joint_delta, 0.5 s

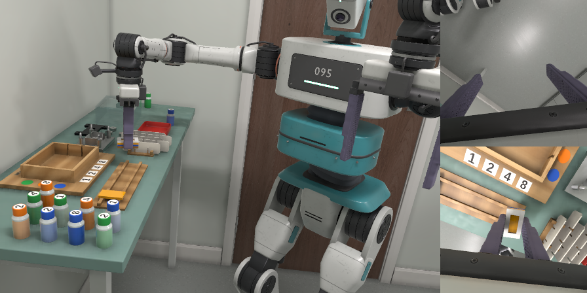R joints 89 60 -81 90 -91 98 64, 489 -368 79, 0 -1 -100, -55 -83 0, 32. L joints -35 134 48 95 125 -90 35, 445 294 229, 0 0 -100, 0 100 0, 128. Torso joints 326. Base. Camera 1091 481 457, -71 -61 -34, -67 73 9

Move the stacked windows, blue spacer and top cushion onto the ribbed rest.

R471483494513487469685496 L500499500500500500500500 B500500500
